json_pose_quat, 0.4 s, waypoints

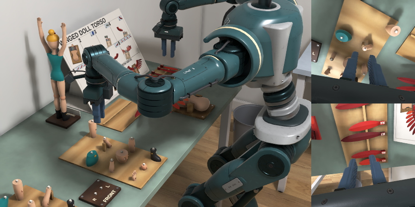R 466 -208 104, -1 0 -100, 100 9 -1, 26. L 396 399 139, 0 0 -100, 21 -98 0, 22. Base. Camera -351 1396 909, 41 -76 -50, -88 -48 1
{"right": {"position": [0.466, -0.208, 0.104], "rotation": [0.005, -0.676, -0.737, 0.003], "gripper": 0.026}, "left": {"position": [0.396, 0.399, 0.139], "rotation": [0.001, 0.994, 0.107, 0.001], "gripper": 0.022}, "base": [0.000, 0.000, 0.000]}

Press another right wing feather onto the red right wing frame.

{"right": {"position": [0.515, -0.244, 0.065], "rotation": [0.003, -0.699, -0.715, 0.002]}, "left": {"rotation": [0.002, 0.994, 0.107, 0.002]}}
